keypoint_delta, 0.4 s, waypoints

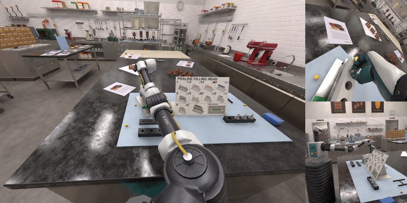R -55 392 780, 0 100 0, -31 0 95, 7, tips 14 34 124, 24 55 125, 6 56 125, -10 43 56, -22 42 51. Base. Head -58 34. Camera 563, 2 58 81, 100 -3 0

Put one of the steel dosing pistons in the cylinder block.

R500496500500500496498500504t500498500i500502500m500502500r500500500l500500500 B500500500
